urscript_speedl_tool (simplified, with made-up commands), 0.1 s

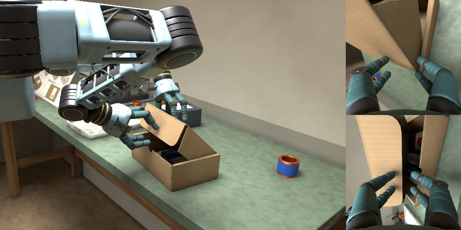R -56 335 843, 74 49 46, -41 87 -26, 30, tips 19 -24 131, 19 23 131, -19 23 131, -19 -26 131. L 18 346 972, 29 84 -46, -44 54 71, 55, tips 19 34 131, 19 -37 131, -19 -36 131, -19 34 131. Base. Camera 454, 1 32 95, 100 -4 0

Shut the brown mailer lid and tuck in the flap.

right: speedl(in_tool([0.002, 0.033, 0.013, -0.62, -0.02, 0.03]), a=5)
right: rq_move(197)
right: set_thumb([0.000, 0.000, 0.000])
right: set_index([0.000, 0.000, 0.000])
right: set_middle([0.000, 0.000, 0.000])
right: set_ring([0.000, 0.000, 0.000])
left: speedl(in_tool([0.000, -0.003, 0.012, -0.38, 0.00, 0.00]), a=5)
left: rq_move(123)
left: set_thumb([0.000, 0.000, 0.000])
left: set_index([0.000, 0.008, 0.011])
left: set_middle([0.000, 0.000, 0.000])
left: set_ring([0.000, 0.000, 0.000])
set_base([0.000, 0.000, 0.00])
